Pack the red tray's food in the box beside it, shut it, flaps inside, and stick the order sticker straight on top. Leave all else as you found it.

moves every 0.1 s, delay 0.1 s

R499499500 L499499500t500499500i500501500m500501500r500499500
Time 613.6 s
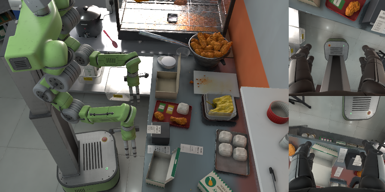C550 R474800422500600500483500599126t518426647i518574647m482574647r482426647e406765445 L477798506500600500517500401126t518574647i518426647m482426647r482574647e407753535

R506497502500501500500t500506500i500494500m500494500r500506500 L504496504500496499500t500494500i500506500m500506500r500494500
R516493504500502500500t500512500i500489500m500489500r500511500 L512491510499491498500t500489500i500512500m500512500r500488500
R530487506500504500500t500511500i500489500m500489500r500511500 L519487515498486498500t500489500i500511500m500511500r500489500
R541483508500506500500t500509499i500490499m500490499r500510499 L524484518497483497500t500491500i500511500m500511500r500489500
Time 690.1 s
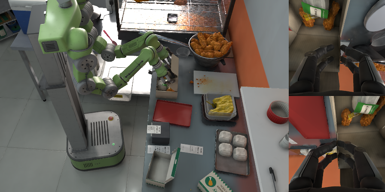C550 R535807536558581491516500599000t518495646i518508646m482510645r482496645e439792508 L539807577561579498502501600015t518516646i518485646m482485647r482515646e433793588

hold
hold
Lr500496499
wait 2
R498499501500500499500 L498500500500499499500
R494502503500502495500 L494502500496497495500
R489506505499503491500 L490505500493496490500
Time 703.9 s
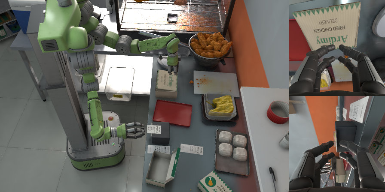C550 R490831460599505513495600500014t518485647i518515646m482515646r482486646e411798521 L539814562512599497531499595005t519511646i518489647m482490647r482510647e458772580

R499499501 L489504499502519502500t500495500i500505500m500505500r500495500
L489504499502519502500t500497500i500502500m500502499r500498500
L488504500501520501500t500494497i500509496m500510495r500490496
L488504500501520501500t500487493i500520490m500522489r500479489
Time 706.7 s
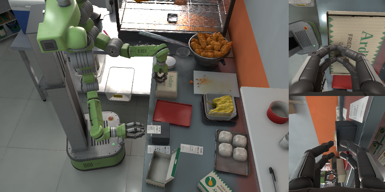C550 R489831460599505513495600500014t518485647i518515646m482515646r482485646e411798521 L519829560500600500600500491000t519505645i518494645m482495645r482506645e445777581

Lt500481489m500530481
Li500529482
Lt499481489r500470482
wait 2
R505500501 L498496501t500482491i500527484m500528484r500472484
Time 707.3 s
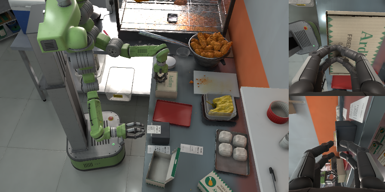C550 R489831460599505513495600500014t518485647i518515646m482515646r482485646e411798521 L519829560501600500600499491000t518504645i518495645m482496645r482506645e445777581

R510500502 L498488501t500484492i500525486m500526486r500474486
R512500503 L501480502499500500500t500490495i500517491m500518491r500482491
R511499502 L505478503498500500500t500501499i500503498m500502497r500497497
R511499502 L513482508494499499500t500509501i500492501m500491500r500508500
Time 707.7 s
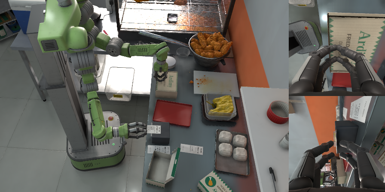C550 R494831461599505513495600500014t518485647i518515646m482515646r482486646e409798520 L519824560500600499600500491000t518505645i518494645m482496646r482506646e446774581

R510500502t500503500i500498500m500498500r500502500 L521488513490499499500t500509501i500491501m500490501r500509501
R507501502t500505500i500495500m500496500r500505500 L526492517487499499500
Rt500505500m500496500 L528493517486500499500
Rt500505500i500495500m500496500r500505500 L528493517486500498500
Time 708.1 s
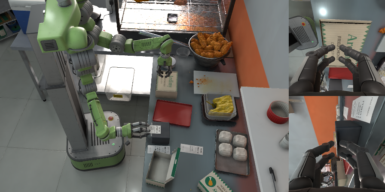C550 R497831462599505513495600500008t518489647i518512647m482513646r482488647e407798519 L528819565501599485600498492012t518514646i518486646m482486647r482514647e454771586

R498499500t500505500i500495500m500496500r500505500 L528493517486499498500i500499500m500499500
Rt500505500i500495500m500496500r500505500 L528493516487499498500
Rt500500499i500495500m500495500r500504500 L527493516487499498500
Rt500499499m500495500 L522494514489499498500
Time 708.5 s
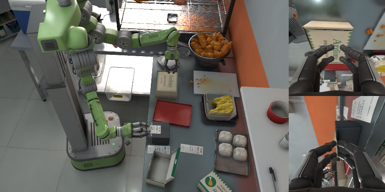C550 R497831462599505513495600500000t518493647i518507647m482509647r482493647e407798519 L540816571503594466600495493014t518515646i518485646m482485647r482515647e463766594

Rt500505498i500496498m500497498r500504498e500501500 L518496511491499499500e517494513
R499498500t500510497i500493496m500493496r500509495e500500500 L515497508493500499500e515505511
R499492500t500512496i500488494m500489494r500514493 L509497506495500499500e509508507
R497483500i500487493m500488494 Le502505503
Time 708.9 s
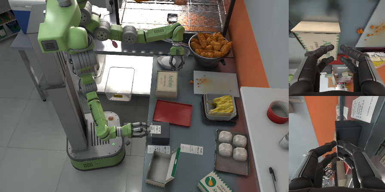C550 R497831462599505513495600500000t518494647i518507647m482507646r482495646e407798519 L548815575504589455600493494014t518515646i518485646m482485647r482515647e469766598

R496478499i500486493
R495478499
R497486500
R499494500
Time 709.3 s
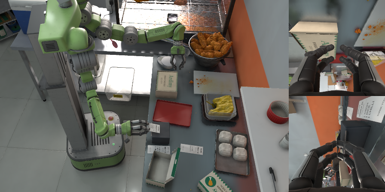C550 R496823461599505513495600500000t518495647i518506647m482507646r482495646e407797522 L548815575504589454600493495014t518515646i518485646m482485647r482515647e469766598

hold
hold
R507492505500498499500
R516484510500495498500
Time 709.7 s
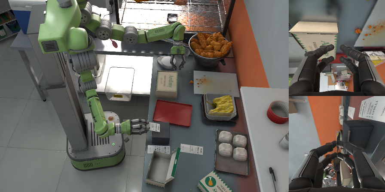C550 R497822462599505513495600500000t518495647i518506647m482507646r482495646e406797521 L548815575504589454600493495014t518515646i518485646m482485647r482515647e469766598

R526478517499492496500
R533476523499491495500 L499499500
R539480529500491494500
R541486532501492494500
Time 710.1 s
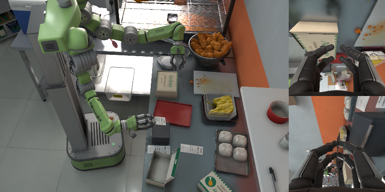C550 R508813470597500524500600499000t518495647i518506647m482507646r482495646e402798514 L548815575504589454600493495014t518515646i518485646m482485647r482515647e469766598

R541495535501494494500 L499499500
R540501538501497495500
R537507541501500498500
R533508544501502500500
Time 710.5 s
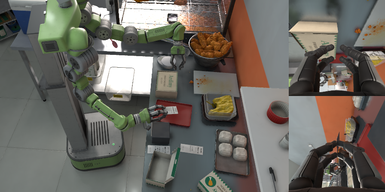C550 R526812485595492531508600501000t518495647i518506647m482507646r482495646e402800504 L548815575504589454600493495014t518515646i518485647m482485647r482515647e469766598

R527506548500505502500
R519504551500507504500
R508500550500508505500
R500496546500508506500
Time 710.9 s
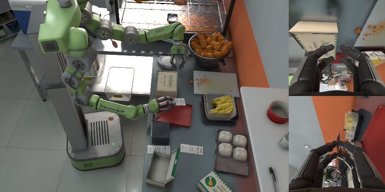C550 R536814504597495524505600501000t518495647i518506647m482507646r482495646e400801497 L548815575504589454600493495014t518515646i518485646m482485647r482515647e469766598

R492496542500507507500
R487497537500505507500
R484499533501505506500
R482500532501505506500
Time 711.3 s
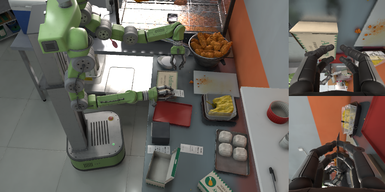C550 R533813520599504515495600501000t518495647i518506647m482507646r482495646e397802489 L548815575504589454600493495014t518515646i518485646m482485647r482515647e469766598

R476503537500505507500
R473507541499504510500
R480507544500502513500
R491507545501501517500 L498500498
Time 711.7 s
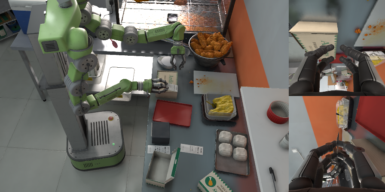C550 R524815535598516508484599502000t518495647i518506647m482507646r482495646e402803483 L548815575504589454600493495014t518515646i518485646m482485647r482515647e469766598

R498507544502500520500 L496502489502500501500
R500507541502499520500 L493505479503501501500
R499510532502499518500 L490506471504502502500
R498514522501499514500 L488508466505502503500
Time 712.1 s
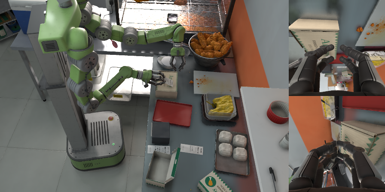C550 R523818553591540508460591504000t518495647i518506647m482507646r482495646e414804493 L547816570503590457600494494014t518515646i518485646m482485647r482515647e468768594

R498515512501500510500 L488509467505502503500
R499512505501500507500 L488512472504501502500
R499506502 L491514482
L493516490
